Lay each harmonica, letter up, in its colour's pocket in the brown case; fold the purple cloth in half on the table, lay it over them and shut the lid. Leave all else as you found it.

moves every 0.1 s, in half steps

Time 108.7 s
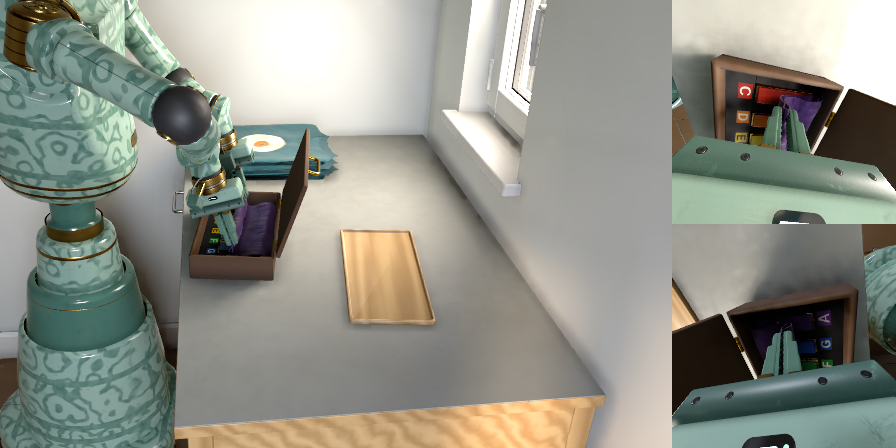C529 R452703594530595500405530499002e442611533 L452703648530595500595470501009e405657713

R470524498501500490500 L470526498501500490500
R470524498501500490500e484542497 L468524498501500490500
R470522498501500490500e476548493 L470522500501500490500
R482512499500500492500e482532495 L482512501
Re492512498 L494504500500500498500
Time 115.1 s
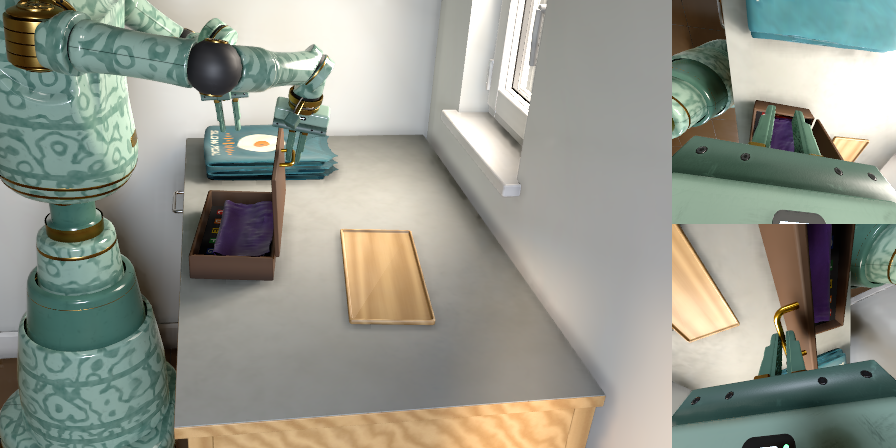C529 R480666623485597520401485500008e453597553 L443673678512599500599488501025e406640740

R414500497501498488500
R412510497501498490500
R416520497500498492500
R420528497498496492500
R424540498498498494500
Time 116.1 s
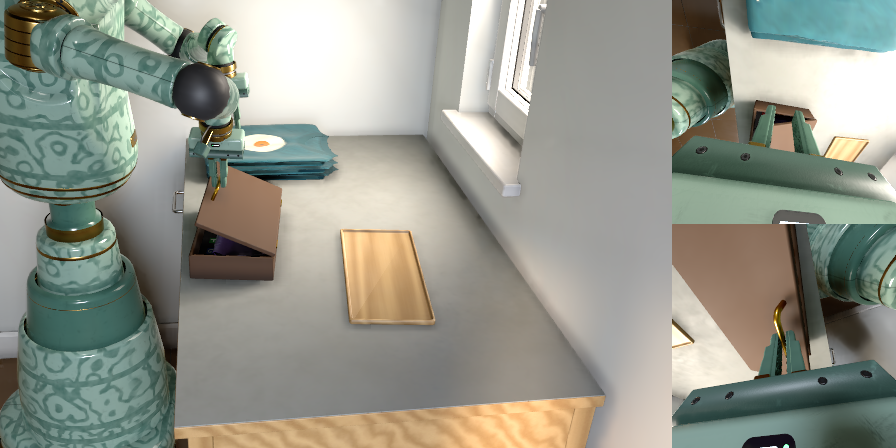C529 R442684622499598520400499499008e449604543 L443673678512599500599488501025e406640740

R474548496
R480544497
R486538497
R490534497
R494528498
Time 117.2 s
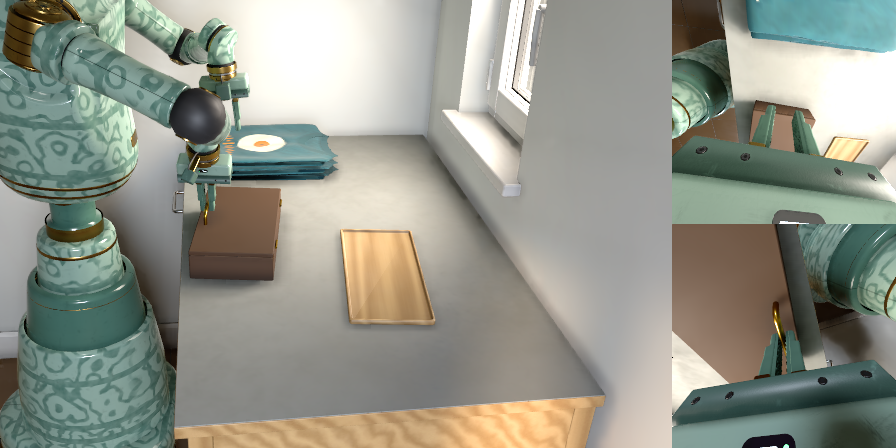C529 R436697622499598520400500499008e447615545 L443673678512599500599488501025e406640740

hold
R502500498
hold
R502496500
R500468494
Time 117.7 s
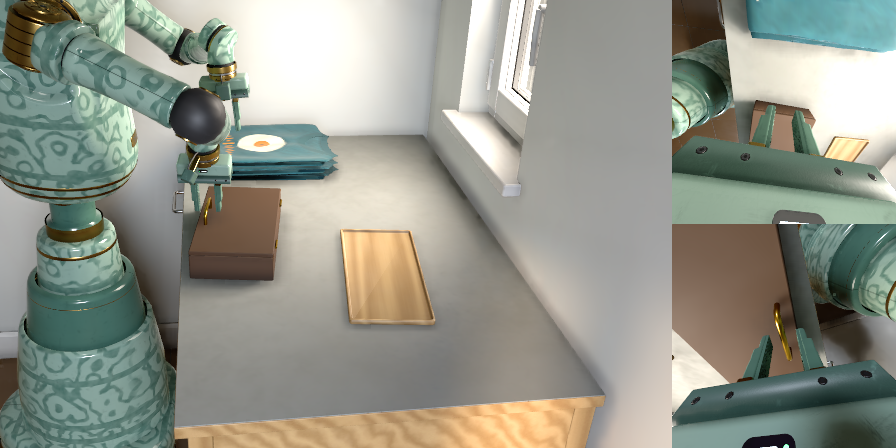C529 R437697622500598519400500499035e447615545 L443673678512599500599488501025e406640740

R501438490500500500511
R500420494
R500414502500500502514
R498412508
R497414510500500500500
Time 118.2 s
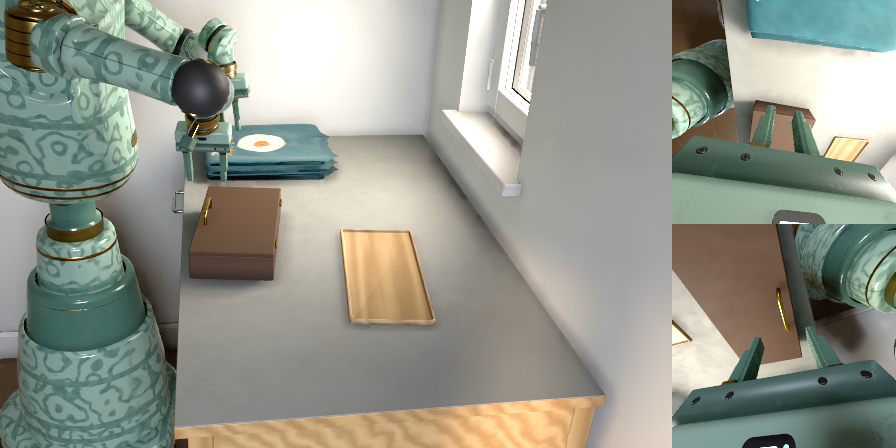C529 R437677621500598520400500499060e449601542 L443673678512599500599488501025e406640740

R498448506
R500482502
R500498500
hold
hold
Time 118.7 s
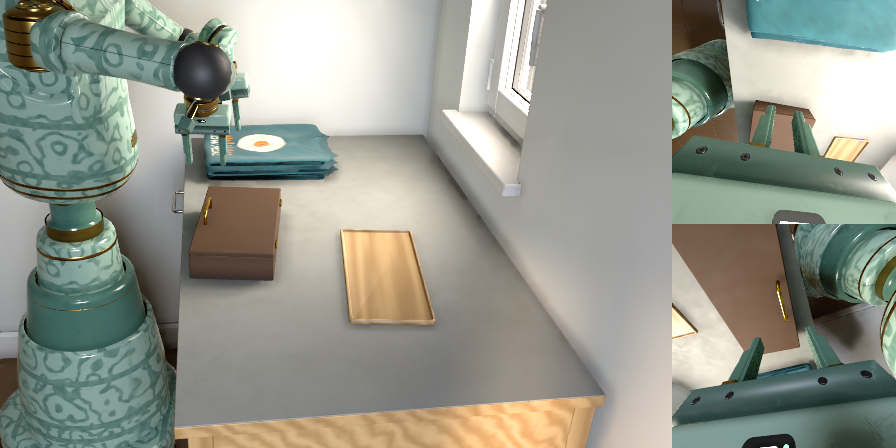C529 R437670622500598520400500499060e450596543 L443673678512599500599488501025e406640740

hold
hold
hold
hold
hold
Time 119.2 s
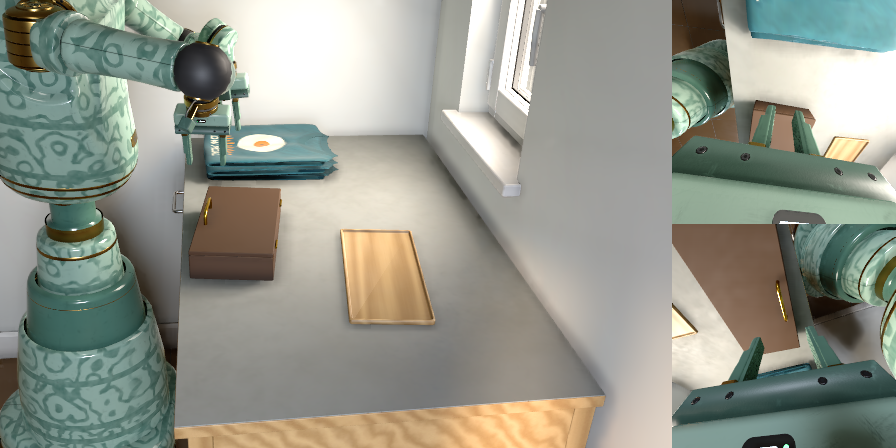C529 R437670622500598520400500499060e450596543 L443673678512599500599488501025e406640740

hold
hold
hold
hold
hold
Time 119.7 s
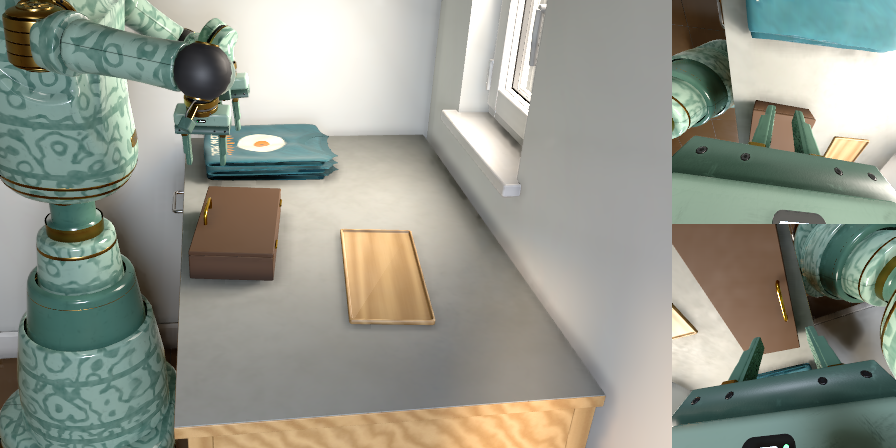C529 R437670622500598520400500499060e450596543 L443673678512599500599488501025e406640740

done
